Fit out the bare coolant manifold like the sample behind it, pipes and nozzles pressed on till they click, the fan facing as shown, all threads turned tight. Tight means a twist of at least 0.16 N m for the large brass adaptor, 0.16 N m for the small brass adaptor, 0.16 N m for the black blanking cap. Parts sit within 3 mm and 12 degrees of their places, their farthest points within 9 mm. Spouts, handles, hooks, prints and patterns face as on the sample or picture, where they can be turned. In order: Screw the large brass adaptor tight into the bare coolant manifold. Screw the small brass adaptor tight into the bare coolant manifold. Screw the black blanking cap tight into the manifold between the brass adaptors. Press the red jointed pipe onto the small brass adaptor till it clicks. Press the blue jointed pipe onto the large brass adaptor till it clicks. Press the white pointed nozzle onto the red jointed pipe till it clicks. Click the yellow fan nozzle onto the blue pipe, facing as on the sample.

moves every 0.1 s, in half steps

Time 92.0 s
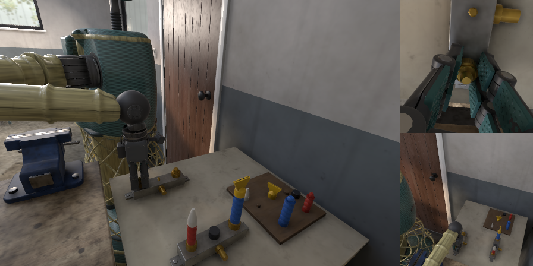C524 R459594369500600500523500403020e348520324

R498500501499598498500
R498500501500598500500e494504499
R498500501500598500500
R498500501500598500500
R498500501500598500500e500502500
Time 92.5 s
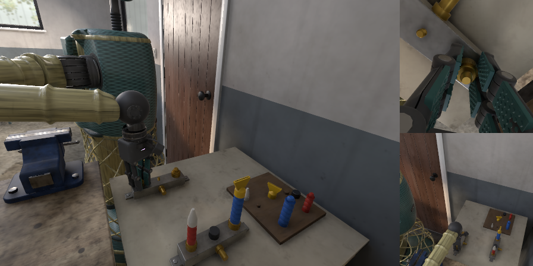C524 R458594369500600500443500418020e348520324

R498500501500600500500
R498500501500600500500
R498500501500600500500e497504500
R498500501500598500500
R498500501500566500500
